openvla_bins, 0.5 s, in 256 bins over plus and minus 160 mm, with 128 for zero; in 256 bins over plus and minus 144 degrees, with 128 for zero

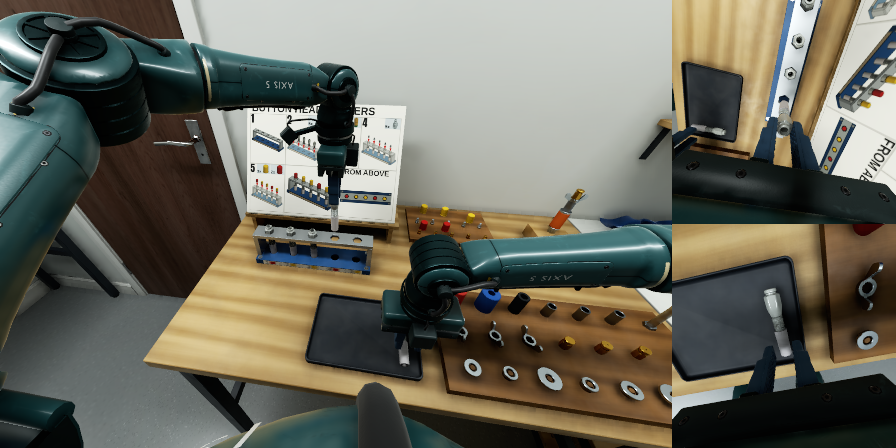R 129 210 436, 2 76 65, 99 6 -10, 23. L -3 -61 528, 0 78 63, 14 -62 77, 18. Base. Head 8 39. Camera 492, 0 -78 -63

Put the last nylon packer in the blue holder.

128 148 146 128 128 128 53 129 156 150 128 128 128 22 128 128 128 128 128
